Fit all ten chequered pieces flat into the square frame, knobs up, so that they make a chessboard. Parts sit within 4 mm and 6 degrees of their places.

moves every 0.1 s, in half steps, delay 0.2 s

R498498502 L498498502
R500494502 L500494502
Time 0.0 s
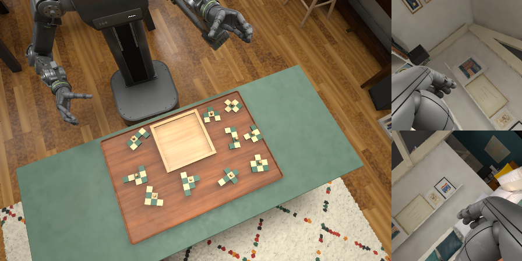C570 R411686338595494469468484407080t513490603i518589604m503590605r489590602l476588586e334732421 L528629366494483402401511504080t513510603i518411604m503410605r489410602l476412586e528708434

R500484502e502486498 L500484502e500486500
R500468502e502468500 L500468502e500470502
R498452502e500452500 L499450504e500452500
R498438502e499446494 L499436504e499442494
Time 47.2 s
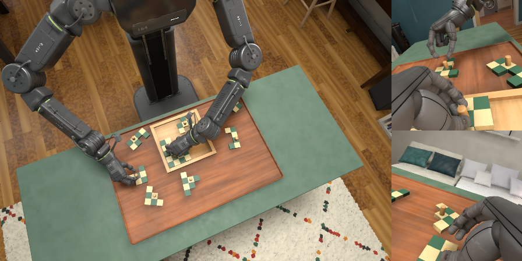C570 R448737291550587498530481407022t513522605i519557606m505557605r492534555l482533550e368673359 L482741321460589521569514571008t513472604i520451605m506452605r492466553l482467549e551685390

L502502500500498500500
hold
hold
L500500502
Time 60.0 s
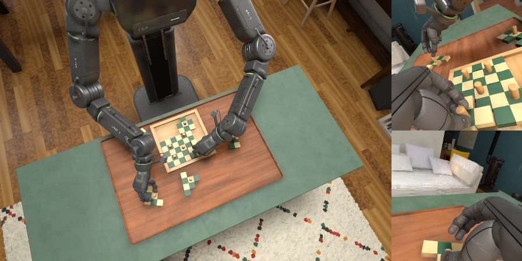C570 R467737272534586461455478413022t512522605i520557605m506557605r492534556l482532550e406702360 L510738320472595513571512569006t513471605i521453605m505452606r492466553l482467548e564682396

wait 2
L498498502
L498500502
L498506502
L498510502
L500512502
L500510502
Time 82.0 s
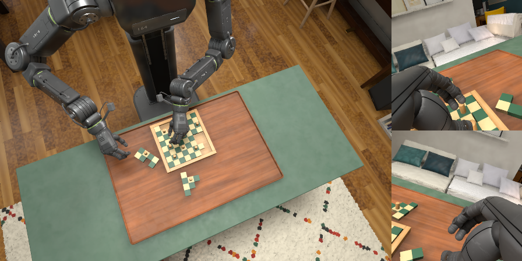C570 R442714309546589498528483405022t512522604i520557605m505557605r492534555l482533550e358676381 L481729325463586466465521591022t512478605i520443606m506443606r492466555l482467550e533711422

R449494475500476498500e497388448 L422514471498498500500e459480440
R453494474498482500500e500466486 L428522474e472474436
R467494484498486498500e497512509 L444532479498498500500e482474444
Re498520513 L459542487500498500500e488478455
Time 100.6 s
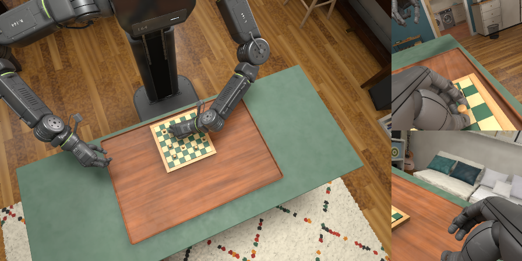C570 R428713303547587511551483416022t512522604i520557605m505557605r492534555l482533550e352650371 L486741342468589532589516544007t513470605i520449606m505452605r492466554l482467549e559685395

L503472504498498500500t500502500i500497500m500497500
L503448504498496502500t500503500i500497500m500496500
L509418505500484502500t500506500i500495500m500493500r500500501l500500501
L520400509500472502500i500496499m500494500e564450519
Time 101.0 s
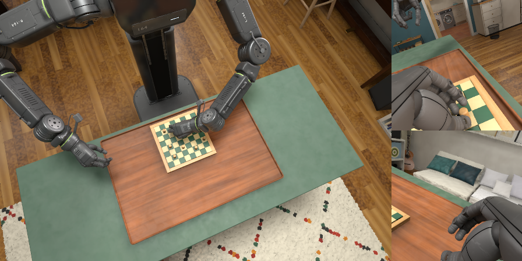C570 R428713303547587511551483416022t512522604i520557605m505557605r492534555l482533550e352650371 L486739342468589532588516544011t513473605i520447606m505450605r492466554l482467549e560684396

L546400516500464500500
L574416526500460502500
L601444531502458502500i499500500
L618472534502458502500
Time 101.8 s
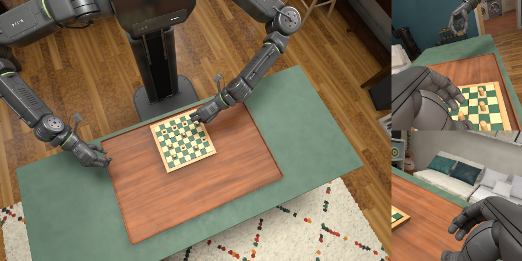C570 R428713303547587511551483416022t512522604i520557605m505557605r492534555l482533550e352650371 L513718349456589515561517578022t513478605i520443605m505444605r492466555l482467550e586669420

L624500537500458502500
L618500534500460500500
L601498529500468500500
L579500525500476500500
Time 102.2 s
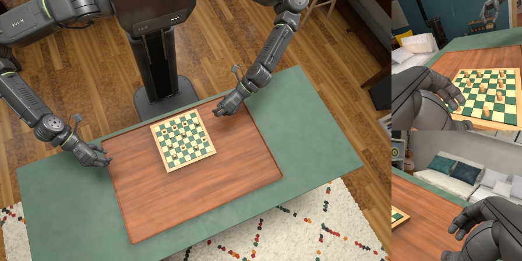C570 R428713303547587511551483416022t512522604i520557605m505557605r492534555l482533550e352650371 L531718354453588505542518589022t513478605i520443605m505444605r492466555l482467550e592664434

L547500516500486500500
hold
L507500503
hold
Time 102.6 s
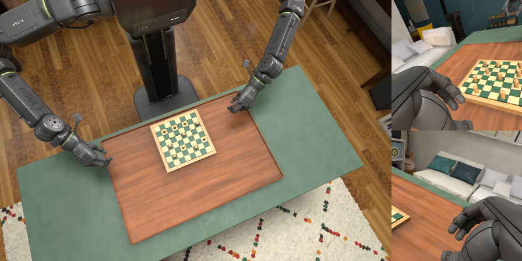C570 R428713303547588511551483416022t512522604i520557605m505557605r492534555l482533550e352650371 L544718357453588498529518594022t513478605i520443605m505444605r492466555l482467550e593659446

hold
hold
hold
hold
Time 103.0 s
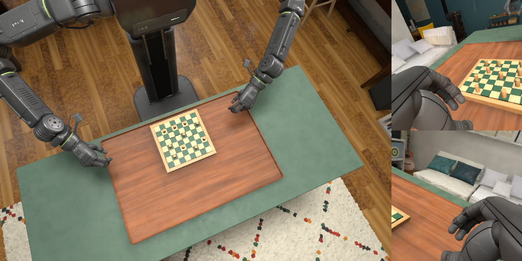C570 R428713303547588511551483416022t512522604i520557605m505557605r492534555l482533550e352650371 L544718357453588498529517594022t513478605i520443605m505444605r492466555l482467550e593659446

L498498502
hold
L498500502
L498500502
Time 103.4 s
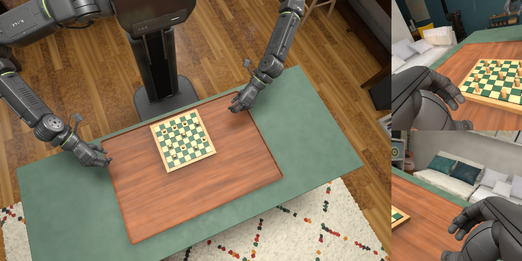C570 R428713303547588511551483416022t512522604i520557605m505557605r492534555l482533550e352650371 L544718357453588498529517594022t513478605i520443605m505444605r492466555l482467550e593659446

hold
hold
hold
hold
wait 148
done
